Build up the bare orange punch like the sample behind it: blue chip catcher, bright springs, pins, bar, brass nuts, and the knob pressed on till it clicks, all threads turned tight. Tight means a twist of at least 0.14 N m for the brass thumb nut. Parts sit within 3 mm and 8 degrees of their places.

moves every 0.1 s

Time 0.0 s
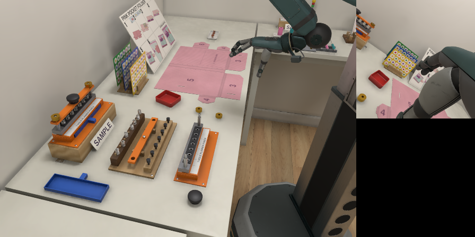C537 R556615480457588518422453542096t515488623i521606624m504606625e546519490

hold
B500500503
B500500511
B500500523
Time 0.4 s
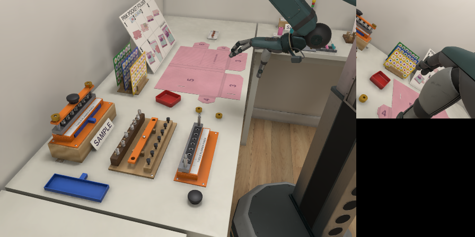C537 R555615479456588517421453540096t515488623i521606624m504606625e546519489

B500500535
R500500499 B500500546
B500500555
B500500563
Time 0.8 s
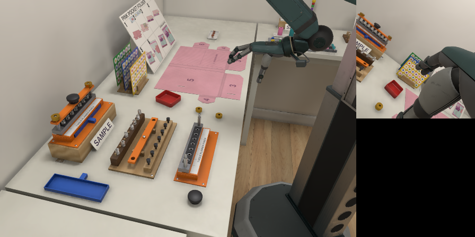C537 R553615467454588511416453529096t515488623i521606624m504606625e542519477

B500500570
B500500575
B500500579
B500500581
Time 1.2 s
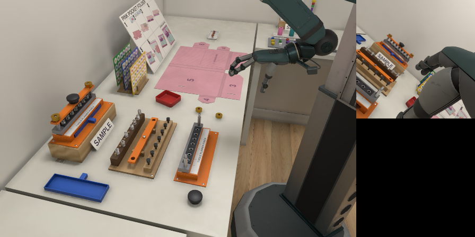C537 R552615448453588500412453510096t515488623i521606624m504606625e539519456

B500500581
B500500580
B500500577
B500500572
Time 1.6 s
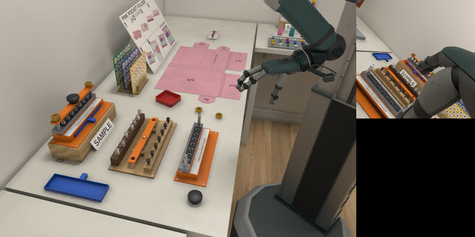C537 R556615429454588490412453489096t515488623i521606624m504606625e542519434

B500500565
B500500556
B500500547
B500500537
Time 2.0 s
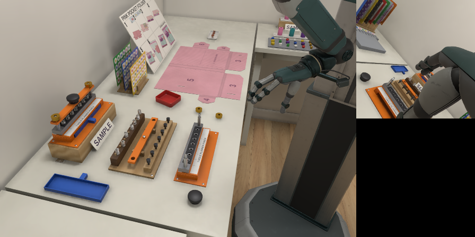C537 R561615417457588483415453476096t515488623i521606624m504606625e547519418

B500500527
B500500515
B503500505
B511500500
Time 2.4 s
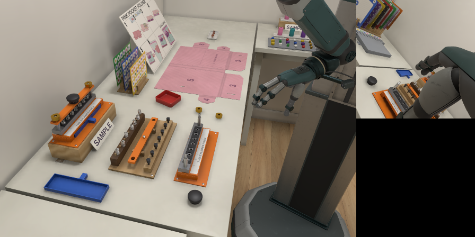C537 R562615413457588481416453472096t515488623i521606624m504606625e549519413

R499500500 B524500499
B538500500
B549500500
B558500500
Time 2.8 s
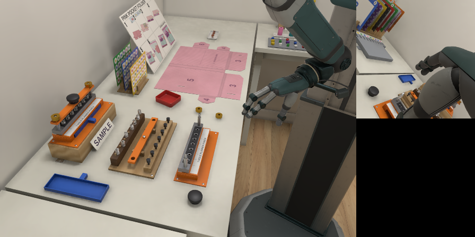C537 R552615400457588481416453472096t515488623i521606624m504606625e540519401

B563500500
B565500500
B564500500
B560500500
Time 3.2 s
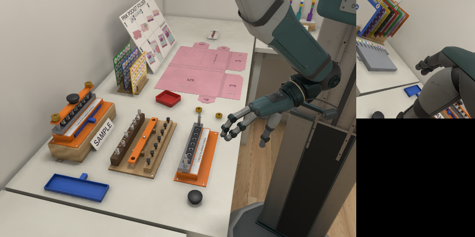C537 R536615378457588481416453472096t515488623i521606624m504606625e524519380

B552500500
B542500500
B530500501
B517500501
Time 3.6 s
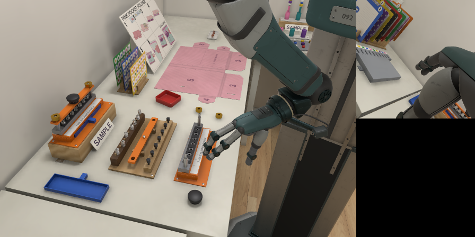C537 R526615365457589481416454472096t515488623i521606624m504606625e513519365

B505500498
B500500491
B499500481
B500500470
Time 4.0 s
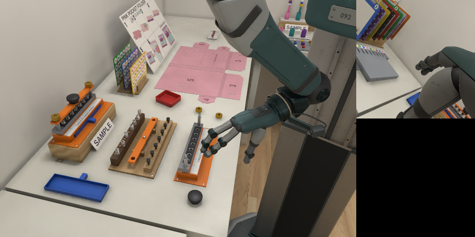C537 R525615368457588483415453475096t515488623i521606624m504606625e511519366

B500500461
B500500452
B500500444
R500500501 B500500437
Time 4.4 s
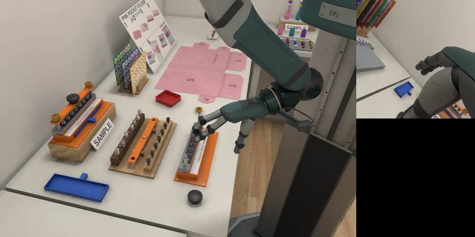C537 R520615379454588489412453488096t515488623i521606624m504606625e507519378

B500500431
B500500426
B500500421
B500500418
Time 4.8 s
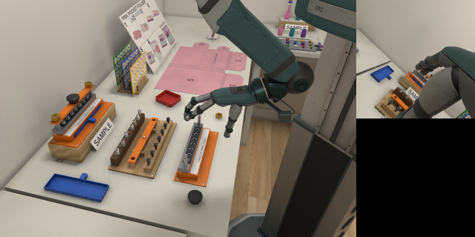C537 R516615397453588499412453507096t515488623i521606624m504606625e503519399

B500500416
B500500416
B500500417
B500500419
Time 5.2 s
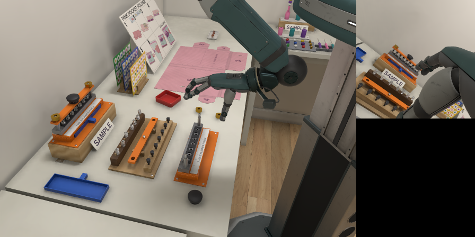C537 R516615418455588511416453529096t515488623i521606624m504606625e504519423

B500500422
B500500426
B500500432
B500500439
